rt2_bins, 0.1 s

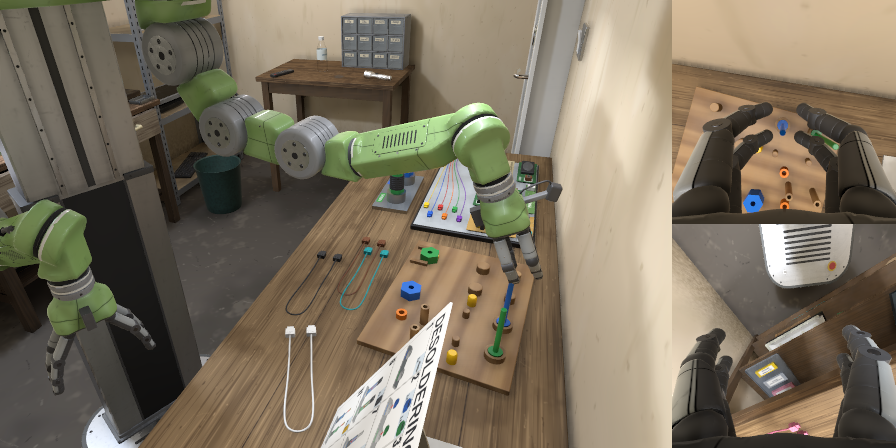R 272 -146 841, 0 0 -100, 9 100 0, 126, tips 18 -74 147, 18 74 147, -18 74 147, -18 -74 147. L 715 429 954, 35 23 -91, 55 -84 0, 26, tips 19 21 147, 18 -21 147, -18 -21 147, -18 21 146. Base. Camera 959 -232 1427, -63 58 -51, 69 72 -3

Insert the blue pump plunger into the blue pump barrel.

0 128 128 128 128 128 128 0 128 128 128 128 128 128 128 128 128 128 128 128 128 129 128 128 128 128 203 128 128 128 128 128 128 128 128 128 128 128 128 128 128 128
